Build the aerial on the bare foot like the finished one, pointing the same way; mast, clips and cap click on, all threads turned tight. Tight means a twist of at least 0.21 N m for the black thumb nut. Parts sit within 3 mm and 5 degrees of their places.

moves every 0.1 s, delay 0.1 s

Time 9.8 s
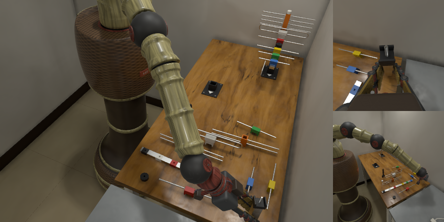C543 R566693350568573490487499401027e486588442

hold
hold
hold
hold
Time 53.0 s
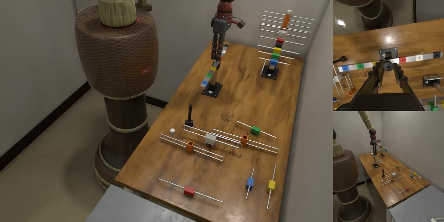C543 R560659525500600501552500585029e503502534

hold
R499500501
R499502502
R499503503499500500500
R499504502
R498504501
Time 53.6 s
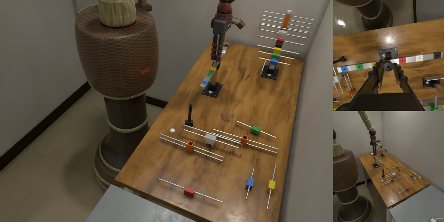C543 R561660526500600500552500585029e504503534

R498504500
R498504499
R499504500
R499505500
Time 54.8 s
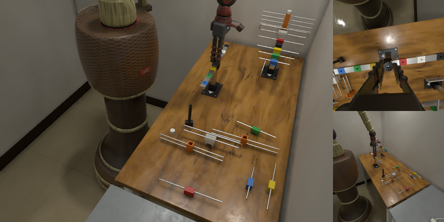C543 R561663526500600500552500585029e506505534

R499498500500544500500
R498498500500557500500
R498498500500557500500
R498498500500558500500
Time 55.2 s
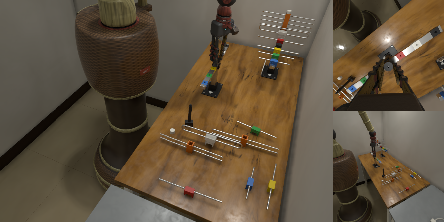C543 R561663526500600500590500543029e506505534

R498498500500558500500
R498498500499558500500
R498498500499558500500
R498498501500558500500
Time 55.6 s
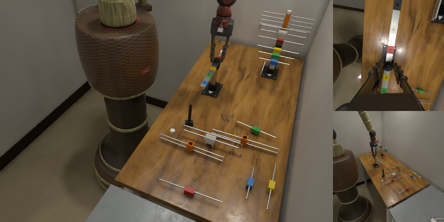C543 R561663526500600500594500466029e506505534

R498498501500558500500
R499499501500558500500
R499499501500558499500
R499499501500558499500
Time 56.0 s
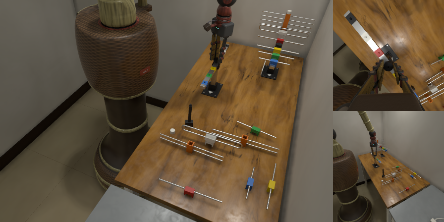C543 R561663526500600500541500409029e506505534

R499499501500558499500
R499499501500558500500
R499499501499558500500
R499499501499558499500
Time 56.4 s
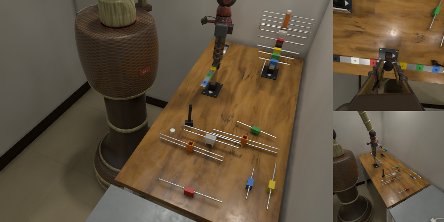C543 R560663526500600500463500407029e506505534

R499499501499558499500
R499499500500558499500
R499499500500558500500
R499499500500558500500
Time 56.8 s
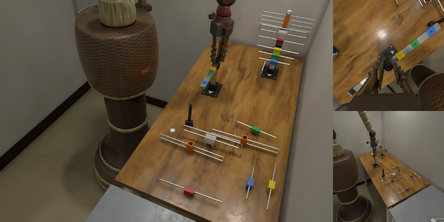C543 R560663526500600499408500461029e506505534

R499499500499558499500
R499499500499558499500
R499499500500558499500
R499499500500558499500
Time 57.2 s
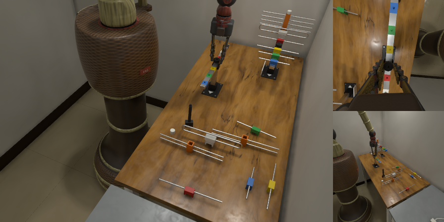C543 R560663526499600499408500539029e506505534

R499499500500558499500
R499499500499558499500
R499499500499554499500
R499499500499535499500
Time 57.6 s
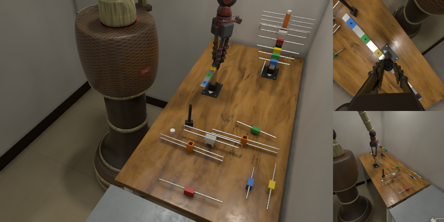C543 R560663526499600500464500593029e506505534

R499499500499515500500
hold
hold
hold
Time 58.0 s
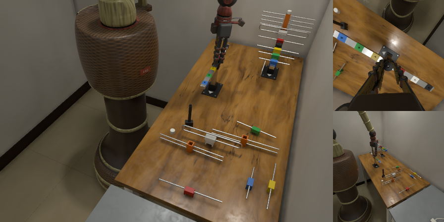C543 R561664526499600500485500599029e507505534

R498499499500500499510
hold
hold
hold
R499498500
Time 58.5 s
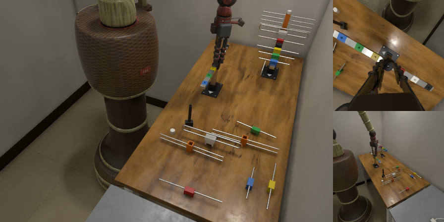C543 R561664526500600500485500599031e506505534

hold
R499498501500488500500
R498498501500466500500
R498498500501449500500
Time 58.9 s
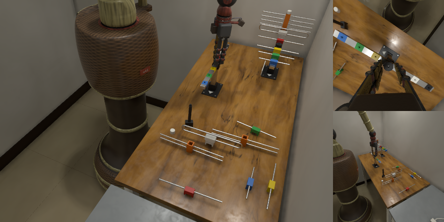C543 R561664526500600500480500598039e506505534

R498498500501442500500
R498499499501442500500
R499499500501442500500
R499498500501442500500
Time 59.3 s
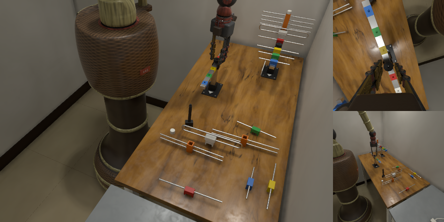C543 R561664526500600500419500559039e506505534

R499498501501441500500
R498498500500441500500
R498499500500441500500
R498499500501442500500
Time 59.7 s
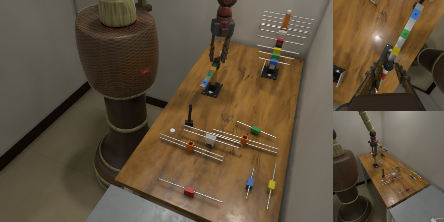C543 R561664526499600500402499482039e507505534

R498499500501442501500
R499498500501442500500
R499498500501441500500
R498498500501441500500
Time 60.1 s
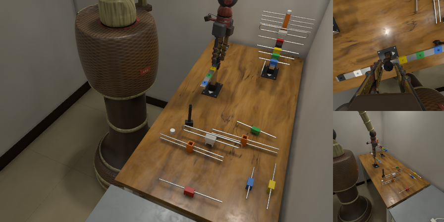C543 R560664526498600500436499423039e507505534

R498498500500441500500
R499498500501442500500
R499498500501442500500
R499499500501442500500
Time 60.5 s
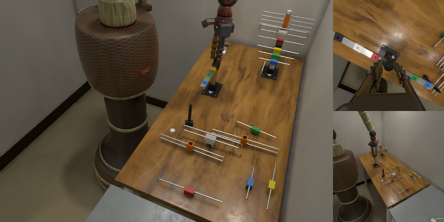C543 R560664526498600500522500402039e507505534

R498498500500441500500
R498498500500441500500
R499498500501441500500
R499499500501442500500
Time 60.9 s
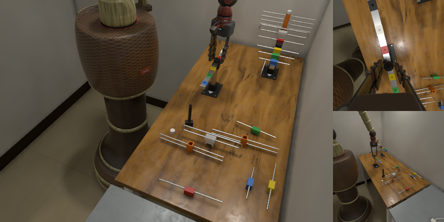C543 R560664526498600499586501449039e507505534

R499498500501442500500
R498498500501442500500
R499498500501441500500
R498499500501441500500
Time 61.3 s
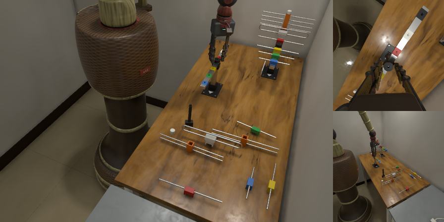C543 R561663526499600499597501526039e508504534

R498499500501442500500
R498498500500454500500
R499498500500475500500
hold
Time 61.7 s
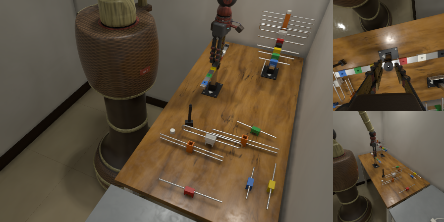C543 R561664526499600499557501582039e508504534

hold
R498498500500500500485
hold
hold
hold
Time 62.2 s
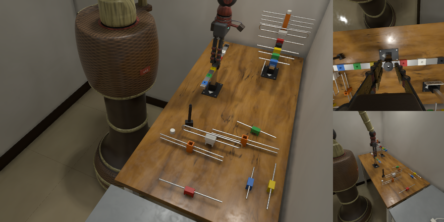C543 R561663526499600499546501589039e508504534

hold
hold
hold
hold
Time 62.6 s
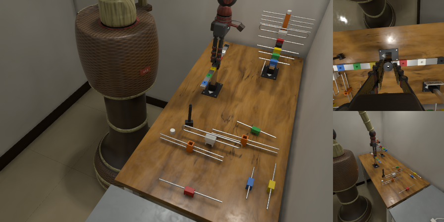C543 R561663526499600499546501589029e508504534

R498499500500500500493
R498499500500500500504
R498499500500512500500
R498499500500534499500
R498499500499551499500
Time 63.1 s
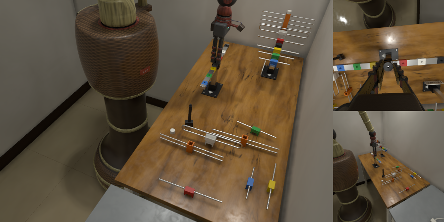C543 R561663526499600499546501589029e508504534

R498499500499558500500
R498499500499558500500
R498499500499559500500
R498499500499558500500
